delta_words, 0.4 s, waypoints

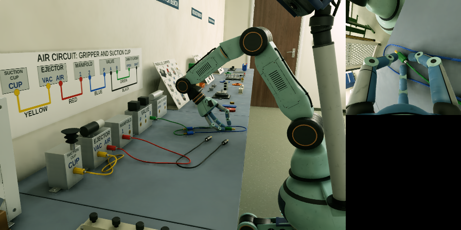R 227 352 1139, 67 70 -23, -67 71 22, 26, tips 0 -22 147, 18 10 146, -18 9 146. Base. Camera 371, 0 26 97, 100 0 0

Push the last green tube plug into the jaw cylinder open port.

R down 4 tipaway 0 close 5t500504500i498500501m502500501 B499500500
